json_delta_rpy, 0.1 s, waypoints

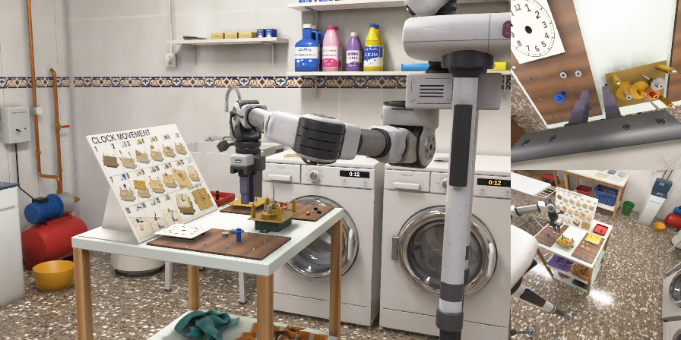R 637 82 90, 0 0 -100, -3 -100 0, 24. Base. Camera 53 1456 403, 37 -91 -16, -93 -38 0

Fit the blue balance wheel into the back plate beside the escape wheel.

{"arm": {"position": {"x": -11.6, "y": 60.0, "z": -5.0}, "rotation": {"roll": 0.5, "pitch": 0.1, "yaw": 0.9}}, "base": {"forward": 0.0, "left": -0.2, "turn_left": 0.0}}
